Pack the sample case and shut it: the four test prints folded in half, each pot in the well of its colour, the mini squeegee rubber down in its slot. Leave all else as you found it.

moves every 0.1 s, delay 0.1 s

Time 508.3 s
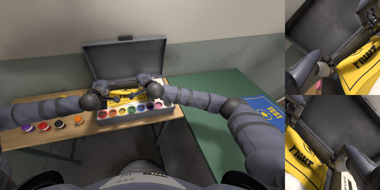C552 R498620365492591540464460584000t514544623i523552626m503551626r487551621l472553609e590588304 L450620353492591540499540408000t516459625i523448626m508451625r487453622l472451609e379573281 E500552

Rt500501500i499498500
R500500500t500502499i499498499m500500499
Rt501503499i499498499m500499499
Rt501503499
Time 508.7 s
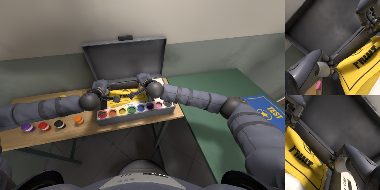C552 R498620365492592540464460584000t513544623i522551626m503551626r487551621l472553609e590588304 L450620354492591540499540408000t516459625i523448626m508451625r487453622l472451609e379573281 E500552

Ri500498500
R499500499500499499500t500497500i500502500m500503500r500504501l499504500
R497500498499498499500t500486501i501512502m500510501r500509500l499511501 L500500500500501501500
R495499497497498499500t500479501i501517501m500515501r500520501l500519500 L500500500500502501500
R494499496496497498500t501481501i500518500m501515500r500516500l501515500 L500499500500503502500
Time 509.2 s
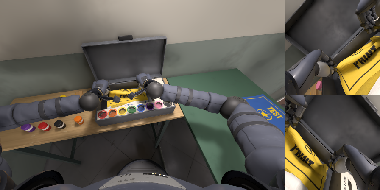C552 R498620364492592539462461584000t513541623i522554626m503554625r487555622l471557610e590588304 L450620354492591540498540408000t516459625i523448626m508451625r487453622l472451609e379573281 E500552

R493499494496496497500m501512499r500512500l501509499 L500499499499504502500
R491499493495495497500i499505499l501504499 L500500499499505502500
R490500493494495497500 L500500500500506502500
R491500493494495497500t501500500i499500499l500502500 L500500500500505502500
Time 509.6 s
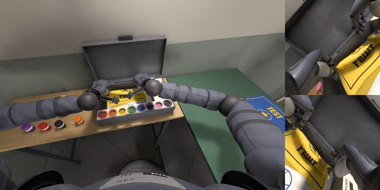C552 R494620361494595531455469584034t514522624i522572626m504571625r487572622l472573609e587585307 L450620353492591540490539408000t516459625i523448626m508451625r487453622l472451609e377572279 E500552

R492502494494495498500 L500500500499504502500
R493505495495496498500 L500499500499504501500
R496508497497498499500 L500499500500503501500
R497511498498499499500
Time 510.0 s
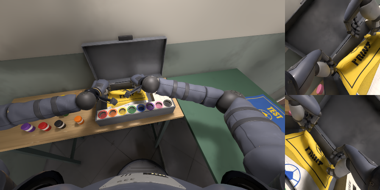C552 R491621359495597524449477583034t515522624i521571625m504571625r487572622l472574609e585584308 L450619353492591540484538409000t516459625i523448626m508451625r487453622l472451609e377571279 E500552

R498513499
R499512500499500500500
R500511500499500500500
R500509500499500500500
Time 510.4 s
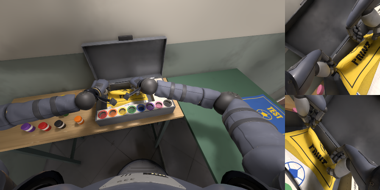C552 R490626358496598522448479583034t515522624i521571625m504571625r487572622l472574609e584586308 L450619353492591540483538409000t516459625i523448626m508451625r487453622l472451609e377571278 E500552

R499507500
R499505500
hold
hold
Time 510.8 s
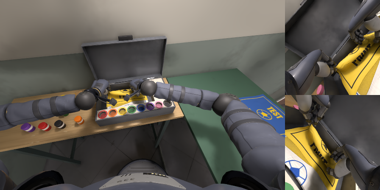C552 R490629359496598521448480583034t515522624i521571625m504571625r487572622l472574609e583587307 L450619353492591540483538409000t516459625i523448626m508451625r487453622l472451609e377571278 E500552

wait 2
Rt500504500i500496500m500495500r500495500l500495500
hold
Rt500504500i500496500r500495500l500495500 L500500500
Rt500503500i500496500m500495500r500495500l500495500
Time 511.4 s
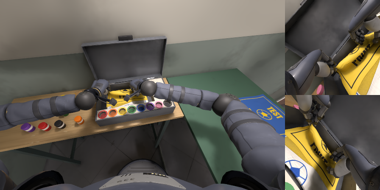C552 R490629358496598521448480583026t515526624i521568625m504567625r487568622l472570609e583587307 L450619353492591540483538409000t516459625i523448626m508451625r487453622l472451609e377571278 E500552

Rt500503500i500496500r500495500l500495500
Rt500503500i500496500m500495500r500495500l500495500
Rt500503500i500495500m500495500r500495500l500494500
Rt500504500i500495500m500495500r500495500l500494500
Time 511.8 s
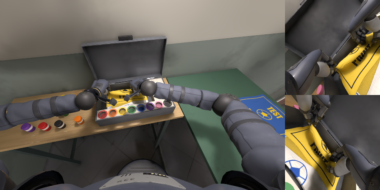C552 R490629359496598521448480583018t515529624i521563625m504561625r487562622l472563609e583587307 L450620353492591540483538409000t516459625i523448626m508451625r487453622l472451609e377571278 E500552

Ri500495500m500495500r500494500l501494500
Rt500504500i500495500m500495500r500494500l501494500
Rt500504500i500495500m500495500r500494500l500494500
Rt500504500i500495500m500495500r500494500l500495500
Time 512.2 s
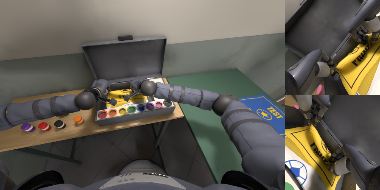C552 R490629359496598521448480583007t515533624i521557625m504555625r487555622l472556609e583587307 L450620353492591540483538409000t516459625i523448626m508451625r487453622l472451609e377571278 E500552

Rt500504500i500495500m500495500r500494500l500494500
Rt500504500i500495500m500495500r500494500l500495500
Rt499504500i500494499m500495500
Rt499505500i499494499m500496500
